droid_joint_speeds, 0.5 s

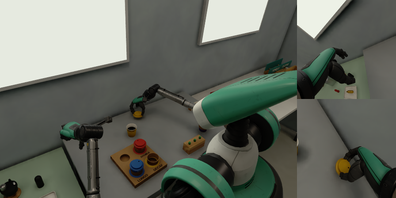R joints 64 25 -41 51 54 -60 -8, 697 -233 41, -1 2 -100, 95 32 0, 47, tips 15 13 124, 24 75 125, 6 75 125, -10 41 56, -22 42 51. L joints 42 41 -19 113 26 -80 32, 589 262 212, 34 3 -94, -94 -7 -34, 80, tips 15 1 124, 24 -94 125, 7 -94 125, -10 -40 66, -22 -39 59. Torso joints 295. Base. Camera -85 537 852, 56 -63 -54, -73 -68 3

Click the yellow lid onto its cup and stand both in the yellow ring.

[-0.03, 0.06, 0.04, 0.47, 0.32, -0.36, -0.01, 0.67, 0.000, 0.000, 0.000, 0.000, 0.000, 0.000, 0.000, 0.000, 0.000, -0.001, 0.002, -0.001, 0.000, 0.000, 0.000, 0.00, 0.00, 0.00, -0.01, 0.00, 0.00, 0.00, 0.17, 0.000, 0.000, 0.000, 0.000, 0.000, 0.000, 0.000, 0.000, 0.000, 0.000, 0.000, 0.000, 0.000, 0.000, 0.000, 0.001, 0.000, 0.000, 0.000]
